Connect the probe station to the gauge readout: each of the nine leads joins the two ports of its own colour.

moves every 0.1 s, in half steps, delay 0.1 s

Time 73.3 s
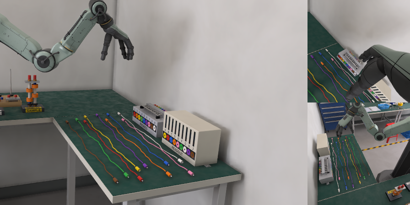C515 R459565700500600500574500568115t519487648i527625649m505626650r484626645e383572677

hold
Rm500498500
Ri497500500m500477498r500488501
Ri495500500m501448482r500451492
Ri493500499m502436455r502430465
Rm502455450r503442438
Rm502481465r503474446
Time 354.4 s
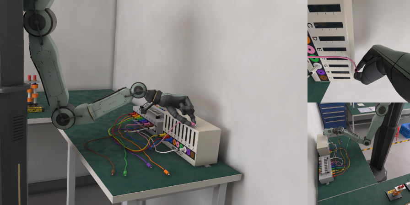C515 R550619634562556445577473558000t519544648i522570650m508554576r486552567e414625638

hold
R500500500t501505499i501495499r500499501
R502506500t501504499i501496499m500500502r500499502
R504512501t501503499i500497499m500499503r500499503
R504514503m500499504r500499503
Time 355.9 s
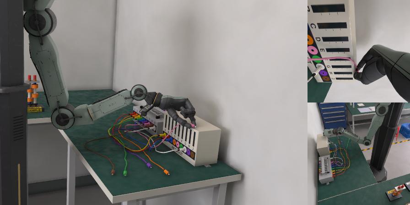C515 R550621634562557446577472558000t520544648i522570650m509553582r487549573e413625638

R471484489498490502500t501513496i499486495r500501497
R459490489497480504500t504512496m500500496r500501497
R455496492497472506500t505515495i501485494m500501497
R454500494495466505500t505519493i503482493r500501498
R456506497493462505500t505524491i504478491
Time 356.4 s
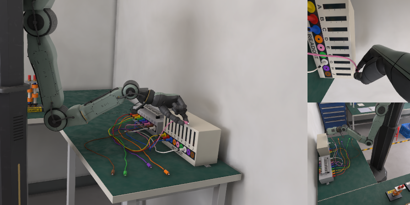C515 R541618632569557455566476571000t519544648i521570650m509553577r487551568e407626636

R459512501493458505500t505527489i505475489
R463518504493456505500t505529487i505472487
R472532509493452505500t506531486i506470486
R481546517491448505500
R486554522489444504500t505530487
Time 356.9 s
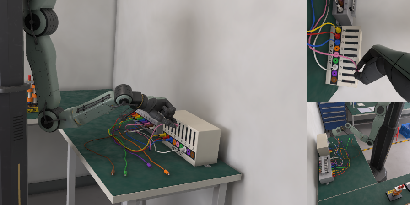C515 R531624635580558483532484594000t519545648i522570650m509554576r487552568e402627633

R488556524489444504500
R488556522489444502500
R490554523490446500500
R492552521492450501500
R497548520492456501500
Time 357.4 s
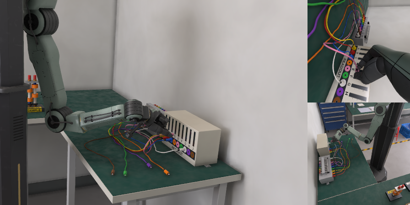C515 R528639643580558519481495598000t519545648i521570650m509554576r487552568e411625628

R507548517492464501500
R518548515494472501500
R520538512498482502500
R517526509498490500500
R510514504498496500500
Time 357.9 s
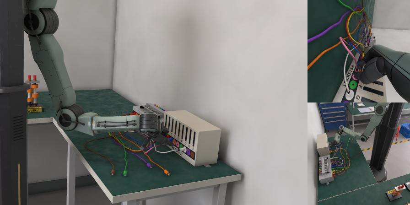C515 R531651648572559537455499589000t519545648i521570650m509554576r487552568e423621625

Rt506525490i505475490m500501499
R500500500t505518493i503482493m500501498r500501499
Rt504513496i499487496
Ri496487495
Rm500500501
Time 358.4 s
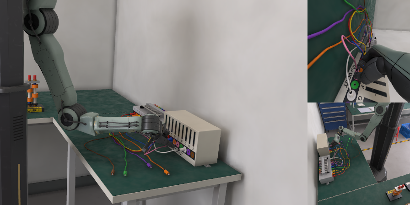C515 R532652648572559537454500589000t519544648i522570650m509555574r486552567e425620625

hold
hold
R504500501
R508500503
R508498503
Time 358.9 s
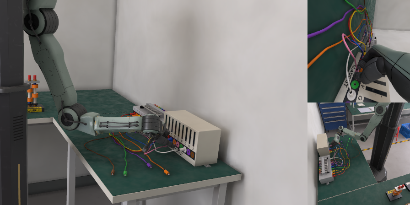C515 R532652648572559537454500589000t520544648i521570650m509555575r486553567e425620625

R506500503
R506500503
R506500503
R505500505
R505500505t503517494i503485495r500499501
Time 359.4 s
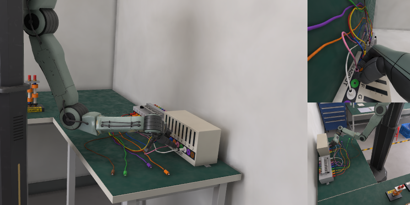C515 R534652649572559537454500589000t520544648i522570650m509555575r486553567e427620625

R506500503t503520492i503482493
Rt503523491i504479492
Rt503526489i504475489
Rt503528488i504472487
Rt504531486i503468485
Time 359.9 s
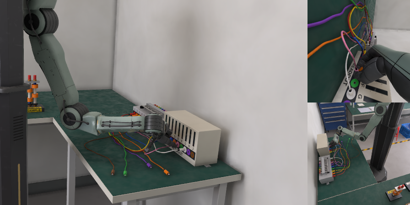C515 R534652650572559537454500589000t521545648i526570650m509555575r487552568e427619625

hold
Ri505469485
Ri506469486
R506498501
R512498502
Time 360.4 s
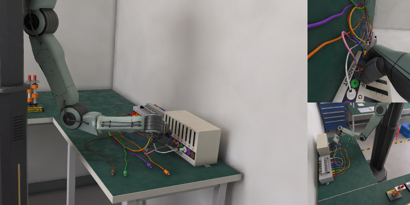C515 R534652650572559537454500589000t519545648i521570650m509555575r487552568e427619625

R513498504
R515498505
R518498503
R516498503
R516498503
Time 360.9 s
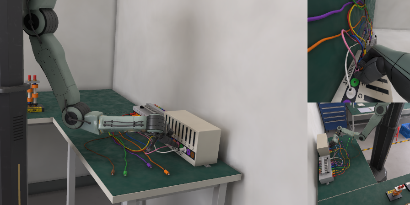C515 R536652650571559537454500589000t520546647i522570650m509555575r487552568e429619625

R520498503
R522498504
R526498504t504529487i506467484
hold
hold
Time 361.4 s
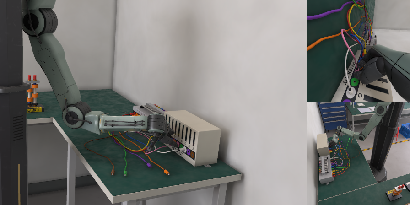C515 R536652650571560538453499588000t521546647i522571650m509555575r487552568e430618625

R520500503
R512500502
R504500501
R498502500
R496502499
R496500499
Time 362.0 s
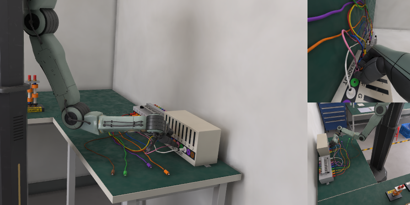C515 R536652650572559537454500589000t519546647i521570650m509555575r487552568e429619625

R496500501t504523491i505474489r500500499
hold
Rt505527488i506471487
Rt505531486i506468485
Rt505529487i506469486
R496498499t502514495i502485495
Rt500499500i499500500
R494494499
R490488496t500499500i500501500
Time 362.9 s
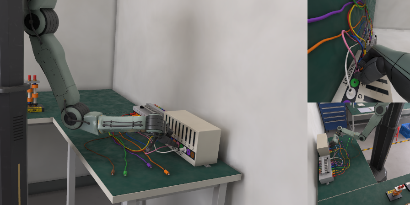C515 R535652650572559537454500589000t519544648i521571650m509555575r487552567e428619625

R482476489
R468466482500502500500t500499500i500502500
R466466472500514500500t501496500i500503499m500498503r500499504
R471474458502532500500t501495501i500502500m500499504r500497507
R480486450502548498500m499499509r500497509
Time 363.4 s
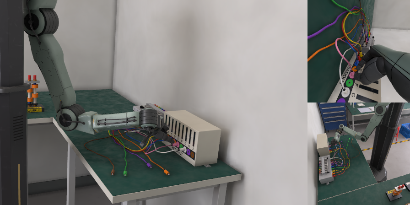C515 R530645646574559533458500591003t519542648i521573650m509554576r487551567e422621625

R490494450503556496500m499499505r500498507
R496498451503558496500t500499500m500497506r500500505
R497500449501560496500m500499505r500500503
R499502449501560496500m500499504r500500502
R499502449501560496500m500501502
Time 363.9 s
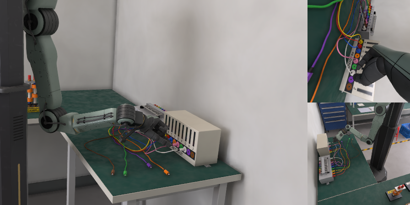C515 R527643630582558494508498600006t519538649i521574650m508551586r487548578e402627631

R501500449499560496500m500501502r500500501
R502500454499556496500
R503500458499550496500
R502500462499546496500
R502500464499542496500
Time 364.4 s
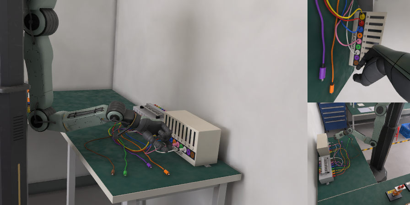C515 R526643615569556454558497582006t519538649i521574650m508552589r487548580e391628635

R504502466498540498500
R506504466498540498500
R506508466496538497500
R505524470496532497500
R504542478498526498500
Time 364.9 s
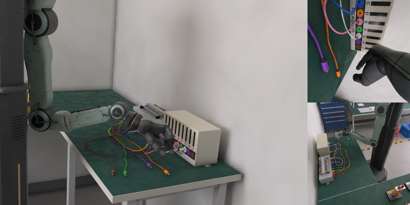C515 R526644604548554431584496554006t519538649i521574650m508552589r487548580e391628635

R502544488498516500500
R501534494
R500520500
R500508502500500500500
hold
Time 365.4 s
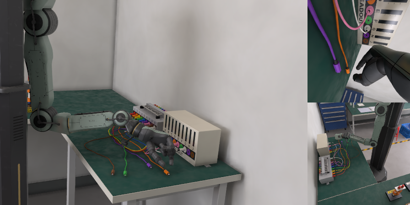C515 R526653600539553424590495543006t519538649i521574650m508552589r487548580e392628635

hold
R500516498
R498530498500498500500
R498532500
R500526500
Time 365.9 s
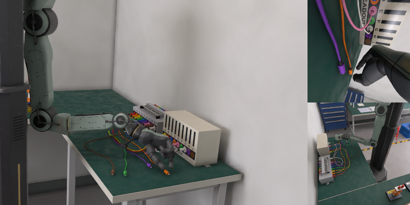C515 R526657600539553425590495543006t519538649i521574650m508552589r487548580e392628635

R500522500
R500514500
R500508500
hold
hold
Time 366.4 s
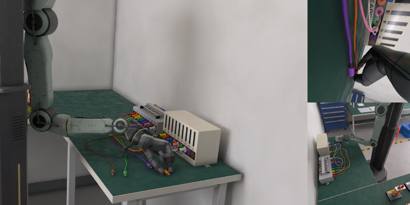C515 R526661600539553425590495544006t519538648i521574650m508552589r487548580e392628635

Rt501503500i500496500
Rt501505500i501494500
hold
Rt501505500
Rt501505499i501491498m500500499r500500499
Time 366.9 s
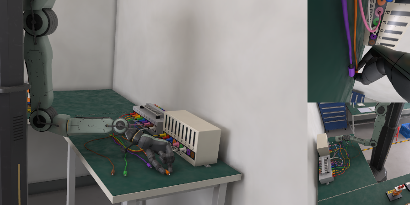C515 R526661600540553425590495544001t519542649i521572651m508552589r487548580e392628635

Rt501510496i502485495m500500497r500500497
Rt502515495i503481493m500500496r500500496
Rt502513496i503484494m500500496r500500496
R498492500t502514495i503484494m500500496r500500496
R498470502m500500496r500500497
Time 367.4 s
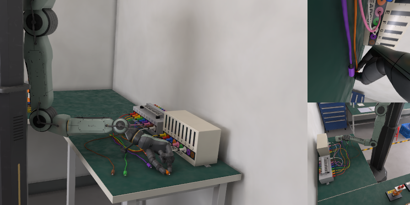C515 R526661600540553425590495544000t519543648i522569650m508552585r487548575e392628635

R502446511502498500500t501512496i502486495m500500496r500501497
R506434523504496499500t501507498i501492497m500500496r500501497
R513424543509494495500t501506499i501493498m500500496r500501497
R519412564511492494500m500500496r500501497
R523404579513490494500t501508498m500501497
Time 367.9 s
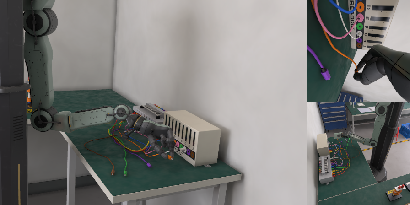C515 R528644608543555429588491547000t519542648i522569650m508552578r487549570e393628636

R526402584515488494500t501510497i501491497r500501498
R528406586517486495500t502511496i502489496m500501499r500502499
R526414586517486495500t502513496i502487496
R528432584515488494500t502514495i502486495
R529456578513488494500t502516495i502484494
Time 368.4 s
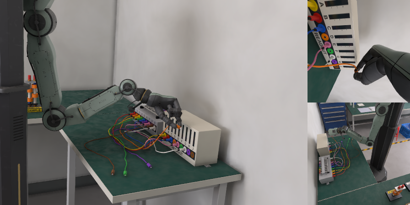C515 R536619632554562443581479555000t519543648i522568650m508554576r487552568e404627637

R527480569511490496500t502513496i502487495
R521496554509492497500t502511496i502489496r500500499
R516508537t501507498i501494498
R511518520502498498500
R507516509502498498500
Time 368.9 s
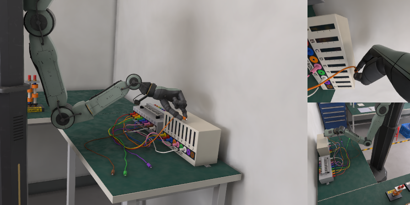C515 R542617647559564451577473558000t519542648i522568650m508554576r487552567e412625640

R502508502
Rr500500501
hold
R500500500
R500504500t502505499i501496499m500500501
R502510500t501504499i500497499m500500502r500499502
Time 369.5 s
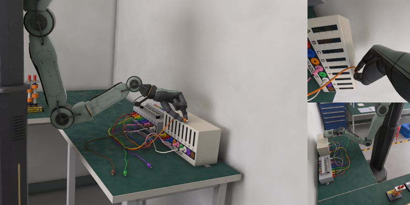C515 R543619648560564452576472559000t519542648i522568650m508554576r487552568e411625640

R504512503t501503499m500499504r500498503
R504514503i500497499m500499504r500498503
R504514503r500499503
R502512502t502504499m500500502
R502512500
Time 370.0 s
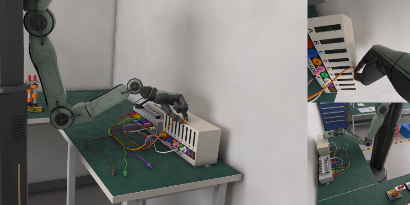C515 R544621648560564452576472558000t518541648i521569650m508553580r487550571e410625640

hold
hold
R500502498t504510497i502490497m500500501r500500501
R496494497t505520493i504480492
R491486494t506531487i506469486m500500498r500501498
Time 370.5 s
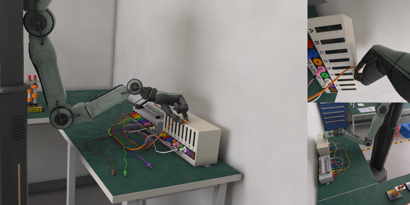C515 R543621648560564452576472559000t519542648i522569650m508553582r487550573e410625640

R485482491t504528489i504472488m500500496r500501497
R472484487500490502500t504521493i503480492r500501497
R460488485497480504500t503514496i501487496m500500497r500501497
R456496486495470505500t503515495i500485494m500501497r500501497
R455500488495462505500t504519494i502481493
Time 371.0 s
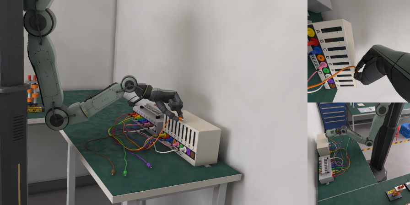C515 R536618646564565458570474567000t519543648i522569651m508553578r487551569e406626638

R457506491495458505500t504522492i504478491
R463514494495458505500t505525490i505475489
R470522497493456505500t505528488i505472487
R479538505491450505500t505531487i506469486
R486550510491446505500
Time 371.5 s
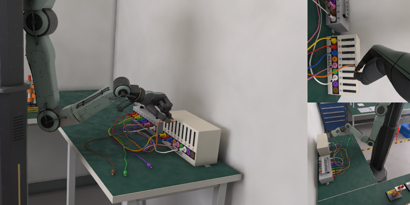C515 R526622645574565482538482591000t519544648i522568650m508554576r487552567e400627635

R492554513491444505500
R494556513491444503500
R496556513491444503500
R496554513492446501500
R498550512492452501500
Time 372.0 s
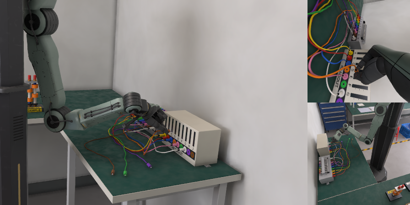C515 R524636650573566516487491599000t519544648i522568650m508554576r487552567e409626631

R502548513494458501500
R514546513494466501500
R522546512496476499500
R521536510498486500500
R513522506498492500500
